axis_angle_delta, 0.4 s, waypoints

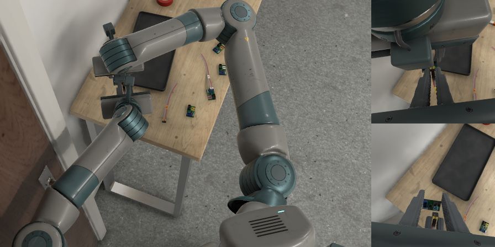R 558 -452 157, 20 -35 -92, -86 -50 0, 39. L 524 -411 163, 39 -67 -63, -86 -50 1, 11. Camera 193 192 1313, 10 -44 -89, -94 -35 7

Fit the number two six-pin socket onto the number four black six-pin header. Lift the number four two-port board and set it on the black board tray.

right position: -0.4 1.1 -0.4; rotation: -0.36 -0.63 -0.68 0.3; gripper: 0.0
left position: 0.0 -0.1 -0.2; rotation: -0.55 -0.83 -0.14 0.1; gripper: 0.0
